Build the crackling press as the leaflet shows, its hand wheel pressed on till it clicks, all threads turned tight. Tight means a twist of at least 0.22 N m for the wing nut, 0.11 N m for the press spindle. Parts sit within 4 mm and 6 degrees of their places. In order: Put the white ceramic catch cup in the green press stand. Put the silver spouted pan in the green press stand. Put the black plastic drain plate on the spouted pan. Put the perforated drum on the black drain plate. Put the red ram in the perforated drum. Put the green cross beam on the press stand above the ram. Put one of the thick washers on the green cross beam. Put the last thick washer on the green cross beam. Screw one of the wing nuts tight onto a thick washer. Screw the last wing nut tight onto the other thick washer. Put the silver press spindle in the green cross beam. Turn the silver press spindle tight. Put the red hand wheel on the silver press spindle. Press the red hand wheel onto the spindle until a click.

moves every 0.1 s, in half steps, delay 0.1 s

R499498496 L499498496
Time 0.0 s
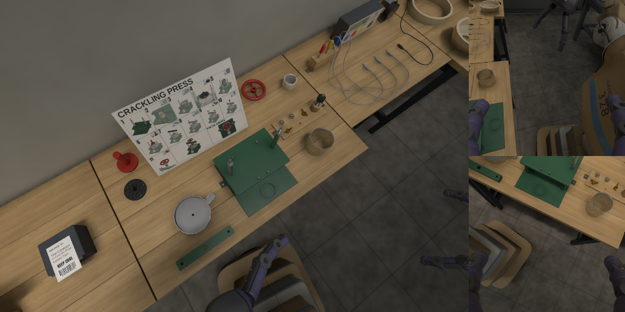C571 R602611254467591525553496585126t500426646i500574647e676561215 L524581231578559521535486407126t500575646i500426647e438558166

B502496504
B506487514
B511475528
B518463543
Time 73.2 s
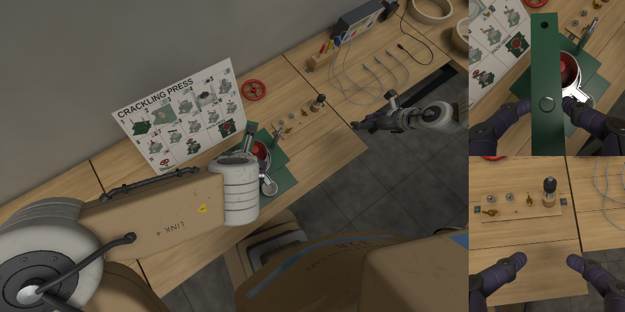C571 R610664341478587545590500543044t500469646i500530647e674590294 L510641303517590541592501460027t500522645i500479646e455561246

L535502561501584498500e513538538
L528512546503564497500e522534539
L513526523502536499500e515528529
L506528507502516499500e508524521
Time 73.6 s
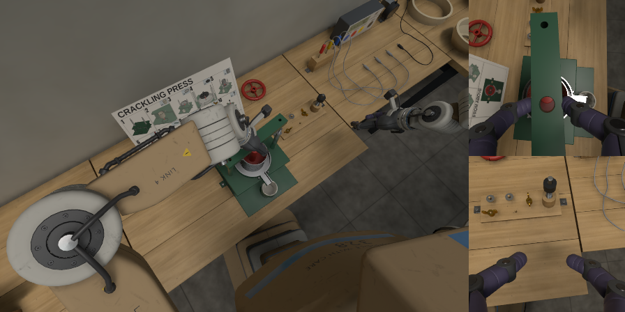C571 R610664342478587545590500543044t500469646i500530647e674590294 L517644315537589526557500418027t500522645i500479646e458567253

L499518496e501516510
Le501506504
hold
hold
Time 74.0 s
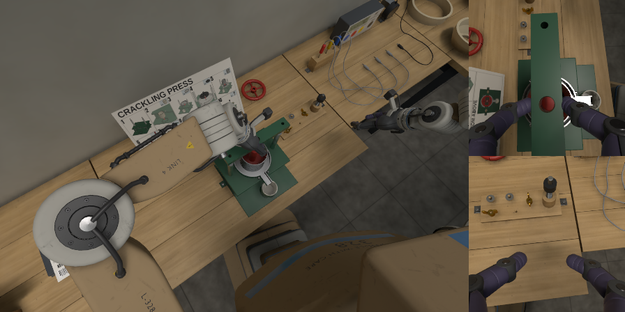C571 R610664341478587545590500543044t500469646i500530647e674590294 L517648315538589526556500417027t500522645i500479646e457569254

hold
hold
hold
L498492494
hold
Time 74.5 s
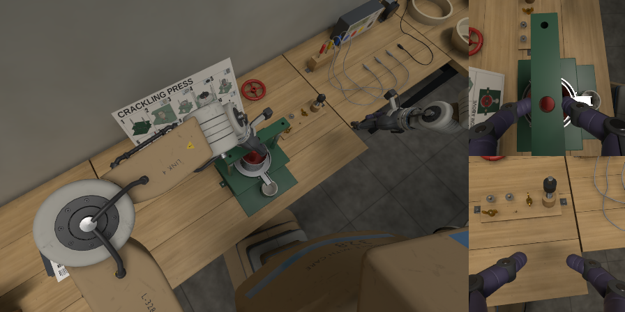C571 R610664341478587545590500543044t500469646i500530647e674590294 L518648315538589526556500417027t500522645i500479646e457569254

hold
hold
L498500494
L498508494501500498500
L498512494
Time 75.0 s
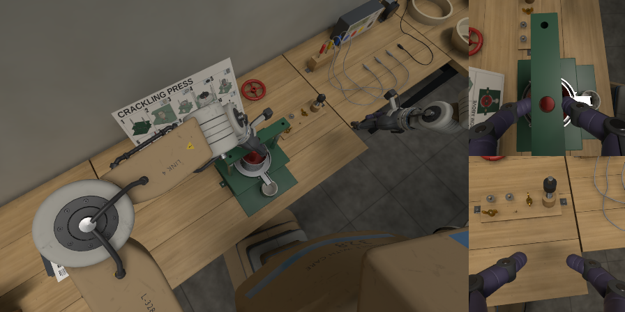C571 R610664341478587545590500543044t500469646i500530647e674590294 L518649315538589526556500417027t500522645i500479646e457570254

L499512496
L499514496
L498520494
L498520494
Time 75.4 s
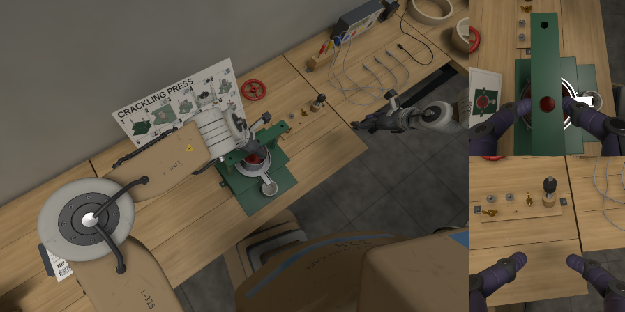C571 R610664341478587545590500543044t500469646i500530647e674590294 L518653315538589526556500417027t500522645i500479646e456573255

L499518496
L497512497
L497508497
hold
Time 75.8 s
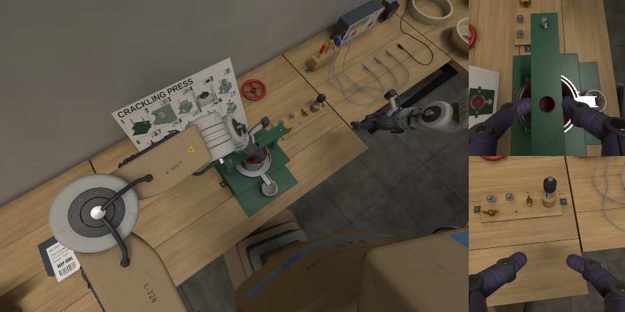C571 R610664341478587545590500543044t500469646i500530647e674590294 L518658315538589526556500417027t500522645i500479646e456575256

L499496496
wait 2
L499498498t500481493i500529487
L499496498t500499500i500501500
Lt500502500i500498500
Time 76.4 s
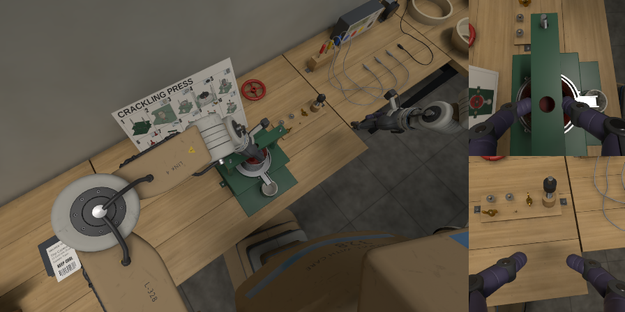C571 R610664341478587545590500543044t500469646i500530647e674590294 L518658315539588526556500417028t500523645i500479647e456575256

Lt500504500i500496500
Lt500510500i500489500
Lt500512500i500488500
Lt500507500i500492500
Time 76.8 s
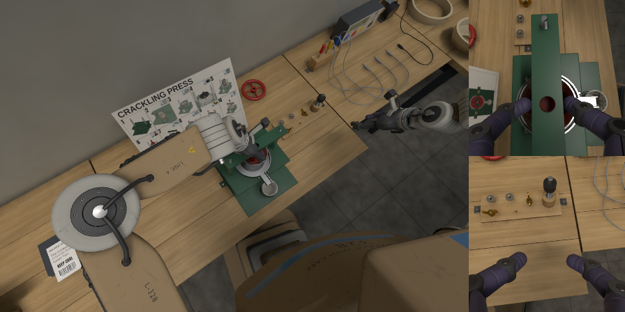C571 R610664341478587545590500543044t500469646i500530647e674590294 L518658315539588526556500417047t500533646i500469647e456575256

Lt500502500
R498498499 L499494496
R487504504500506500500 L499480496
R472512512500512500500 L496464495500498500500
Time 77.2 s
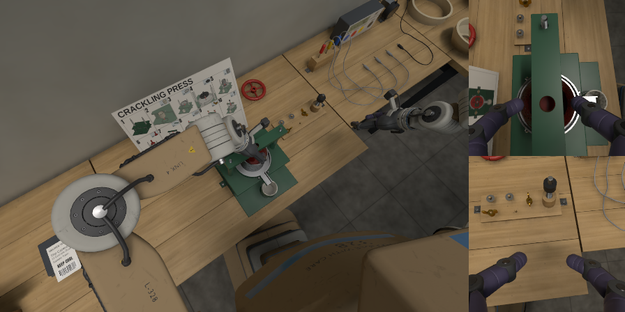C571 R610664342478587545590500543044t500469646i500530647e673590295 L518658315539588526556500417052t500535646i500466647e456575256

R448526528502522499500 L483454486500492500500
R429540542502532499500 L465456473500486500500
R412550549504538499500 L436470454499474498500
R403554554504542501500 L415486438499464498500e432484435
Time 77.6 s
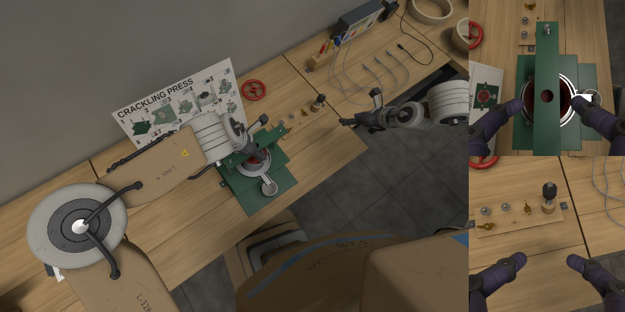C571 R599671349487587548596500527044t500469646i500530647e651587310 L513650312537588529562500422052t500535646i500466647e450570249

R396558558504544501500 L399492428501456498500e423488418
R398556558504544501500 L392494426499452498500
R398558558506546500500 L386502432500448500500
R404556556506544500500 L380514440500446500500
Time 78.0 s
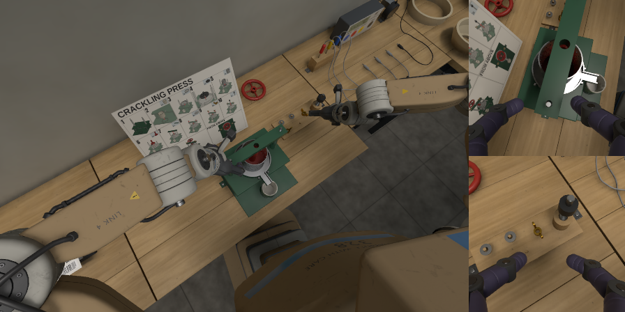C571 R579684361503585552600499496044t500469646i500530647e616596318 L492648298527587540584499446052t500535646i500466647e434569231

R423554544504534501500 L380518448500446500500
R445554531504524501500 L381520450500444500500e459524425
R472548517504514501500 L381520450501444502500e461536426
R493536504 L381520450501444502500e467546431
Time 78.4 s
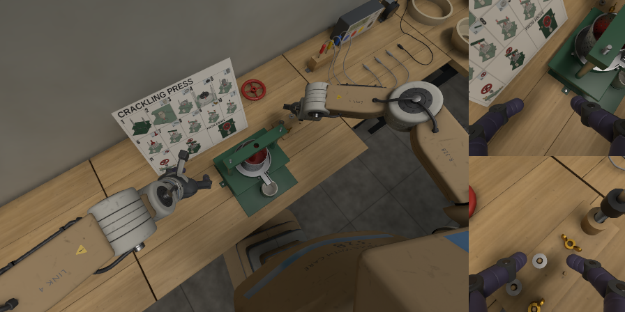C571 R564696370515584552596499473044t500469646i500530647e594609313 L464653287509587549599498485052t500535646i500466647e424575213

R502520501 L383518451499446502500e467554431
R504508499 L391516455499450502500e476552440
L409522462499458502500
L433530472501468504500
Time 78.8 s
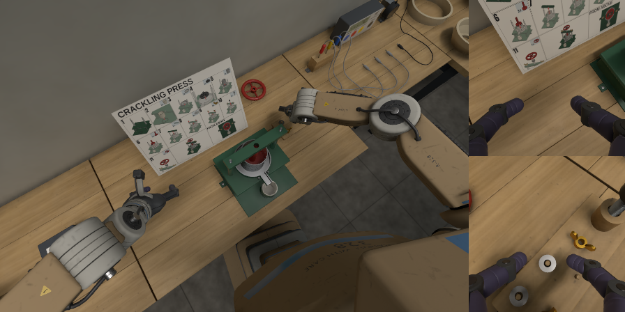C571 R563700370515584553596499473044t500469646i500530647e593611312 L441657277492587549598498520052t500535646i500466647e418586199

R504496499 L466534485499482504500
L488532495
L500520500
hold
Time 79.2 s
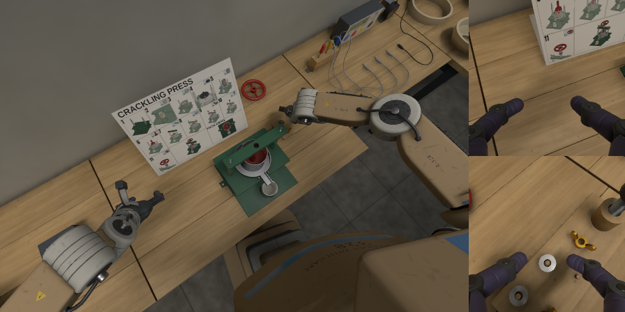C571 R564700370515584553596500473044t500469646i500530647e593611313 L436664276486587548596500528052t500535646i500466647e418590199

hold
hold
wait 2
R504498499 L506496500
R506498498
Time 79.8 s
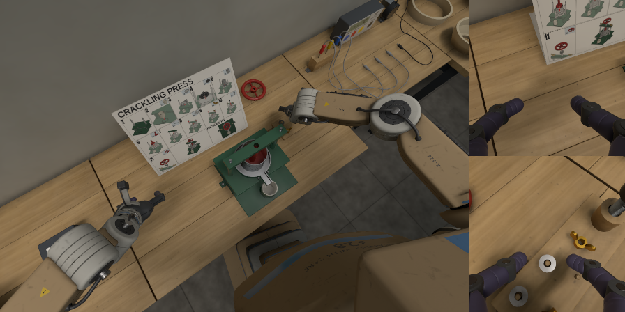C571 R564699370515584553596500473044t500469646i500530647e593611313 L436664276486587548596500528052t500535646i500466647e418589199

L506496500
hold
hold
Rt500501500i500499500
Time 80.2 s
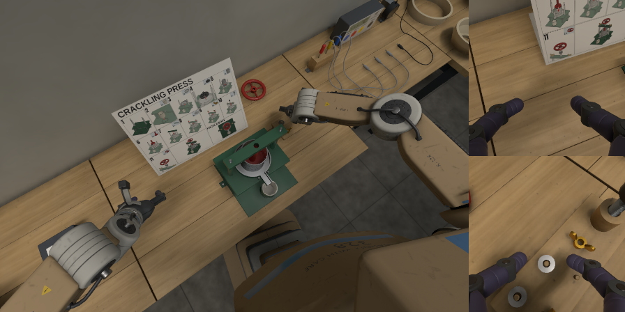C571 R564700370515584553596500473044t500469646i500530647e593611313 L437664276486587548596500527052t500535646i500466647e418589200

R503506497t500504500i500495500
R503516495t500504500
R503526495499500502500t500504500i500495500
R503530495t500504500i500495500
R503526497t500504500i500495500
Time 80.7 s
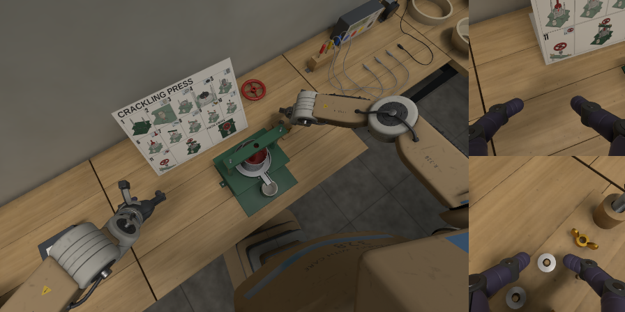C571 R564704370515584552596500473033t500475646i500524647e593614312 L437664276486587548596500528052t500535646i500466647e418589200

R503520495t500504500i500495500
R501510498t500504500i500495500
Rt500504500i500495500
R503498497t500504500i500495500
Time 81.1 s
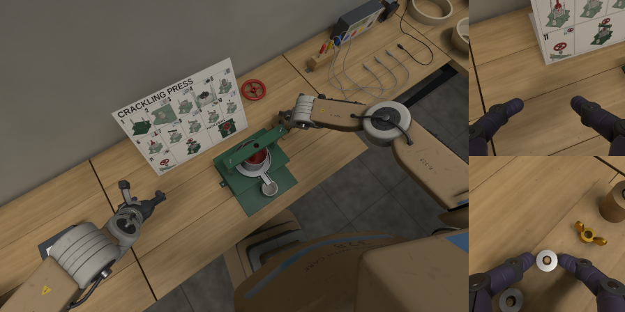C571 R564708370515584552596500473023t500479646i500519647e592617311 L437664276486587548596500527052t500535646i500466647e418589200

Rt500504500i500499500
Rt500501500i500497499
Rt500502499i500495498
R504494499t500503499i500493498
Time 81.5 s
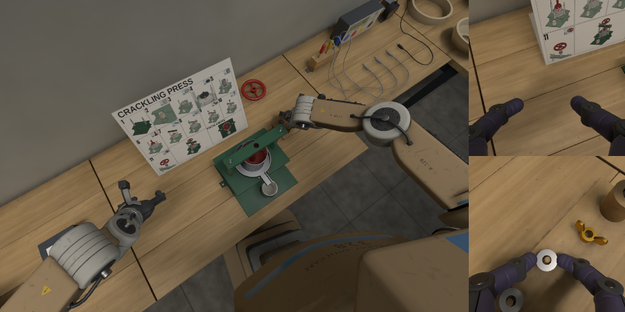C571 R564708370514584552596500473021t500481646i500518647e592617311 L437664276486587548596500528052t500535646i500466647e418589200

R504484499
R503472497t500504499
R503464497
R504464499
